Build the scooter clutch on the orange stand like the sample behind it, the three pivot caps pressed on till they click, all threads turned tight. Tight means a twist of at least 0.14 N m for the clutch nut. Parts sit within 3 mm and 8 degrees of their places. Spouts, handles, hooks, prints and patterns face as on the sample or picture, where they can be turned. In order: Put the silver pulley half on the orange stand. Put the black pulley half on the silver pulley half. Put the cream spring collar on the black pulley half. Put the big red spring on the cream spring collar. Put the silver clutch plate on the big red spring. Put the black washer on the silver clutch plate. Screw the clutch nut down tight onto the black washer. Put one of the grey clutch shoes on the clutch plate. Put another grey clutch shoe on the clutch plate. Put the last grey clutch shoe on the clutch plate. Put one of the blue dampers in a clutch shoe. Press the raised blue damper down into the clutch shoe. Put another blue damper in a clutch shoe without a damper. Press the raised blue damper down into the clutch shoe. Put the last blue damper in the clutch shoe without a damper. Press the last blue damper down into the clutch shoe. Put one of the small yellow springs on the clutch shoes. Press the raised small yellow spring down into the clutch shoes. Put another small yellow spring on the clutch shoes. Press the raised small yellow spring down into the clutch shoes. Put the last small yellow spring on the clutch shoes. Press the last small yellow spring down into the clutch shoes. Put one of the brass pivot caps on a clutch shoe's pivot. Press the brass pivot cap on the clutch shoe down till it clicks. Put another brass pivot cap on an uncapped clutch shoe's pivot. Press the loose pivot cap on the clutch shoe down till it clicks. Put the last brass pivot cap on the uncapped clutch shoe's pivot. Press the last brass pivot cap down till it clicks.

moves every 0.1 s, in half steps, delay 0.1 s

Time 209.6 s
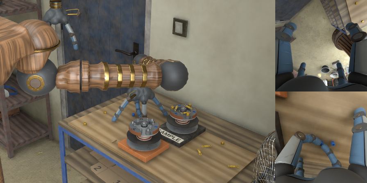C525 R510716641501600500475500597007t500487662i628500672m500513662r374500672e533618542 L405644699500600500586500449195t500610679i610500679m500390679r390500679e303589688

R497436484500488500500r505500502e503464488 Le507500501
R498422466500474500500e505456472 Le507506501
R498416451498458501500i496500502r505500502e506452458
R499418442498448501500i496500502r506500503e506454447
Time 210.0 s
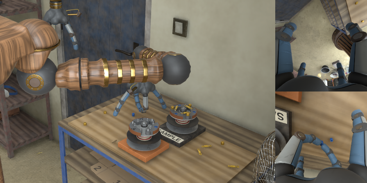C525 R510704637501600500464500593007t500487662i624500673m500513662r378500674e534611538 L405644699500600500586500449195t500610679i610500679m500390679r390500679e303589688

R500428433498444501500e504462439
R499436431500440500500i496500502e502464434
R499446431498440501500e499468437
R499454431498442501500
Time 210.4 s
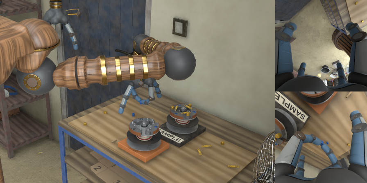C525 R510686621501600501425500566007t500487662i620500676m500513662r384500677e535599519 L405644699500600500586500449195t500610679i610500679m500390679r390500679e303589689

R497460432498442501500
R497468432498440501500
R499476431498440501500e492490440
R499486431498442501500e490494441
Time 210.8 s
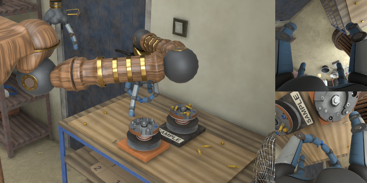C525 R510678606501600501403500525007t500487662i619500676m500513662r384500677e534596503 L405644699500600500586500449195t500610679i610500679m500390679r390500679e303589689

R498500434498444501500e491508443
R497524442498450501500e493520453
R498542455500460500500
R497544473500478500500
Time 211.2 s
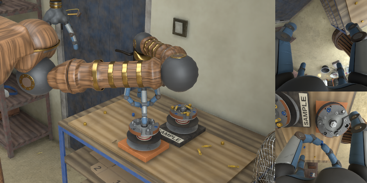C525 R510681593500600500401500485007t500487662i619500676m500513662r384500677e531599490 L405644699500600500586500449195t500610679i610500679m500390679r390500679e303589689

R497534488500492500500
R498518496
hold
hold
